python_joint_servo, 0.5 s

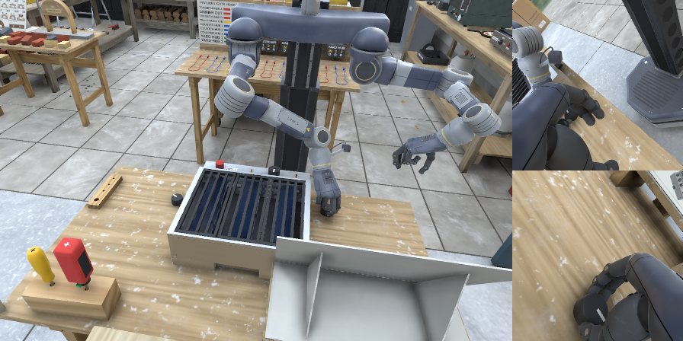R joints -8 84 -119 88 40 -58 96, 410 138 22, 0 0 -100, 89 45 0, 31, tips 15 23 124, 24 69 125, 6 69 125, -10 42 56, -22 41 51. L joints 85 83 -86 88 119 -103 -102, 335 377 172, 0 0 -100, 34 94 0, 52, tips 15 -13 124, 24 -81 125, 6 -80 125, -10 -40 66, -21 -39 60. Torso joints 576. Base. Camera 1216 -5 761, -79 -10 -61, -15 99 4
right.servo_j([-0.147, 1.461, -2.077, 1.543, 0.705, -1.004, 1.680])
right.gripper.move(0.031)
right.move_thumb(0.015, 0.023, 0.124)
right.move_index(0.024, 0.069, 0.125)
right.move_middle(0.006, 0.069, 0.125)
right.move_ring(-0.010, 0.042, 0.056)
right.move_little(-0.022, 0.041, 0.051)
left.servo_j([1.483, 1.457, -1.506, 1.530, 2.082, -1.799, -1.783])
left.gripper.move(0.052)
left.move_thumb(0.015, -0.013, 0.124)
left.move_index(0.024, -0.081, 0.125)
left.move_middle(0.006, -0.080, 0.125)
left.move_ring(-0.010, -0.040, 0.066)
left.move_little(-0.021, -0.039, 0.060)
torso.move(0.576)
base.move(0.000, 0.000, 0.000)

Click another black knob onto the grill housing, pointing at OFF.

right.servo_j([-0.052, 1.628, -2.042, 1.645, 0.869, -0.838, 1.391])
right.gripper.move(0.016)
right.move_thumb(0.020, 0.060, 0.110)
right.move_index(0.021, 0.051, 0.119)
right.move_middle(0.005, 0.051, 0.118)
right.move_ring(-0.010, 0.044, 0.055)
right.move_little(-0.021, 0.041, 0.052)
left.servo_j([1.484, 1.456, -1.508, 1.530, 2.081, -1.797, -1.785])
left.move_index(0.023, -0.081, 0.125)
torso.move(0.577)
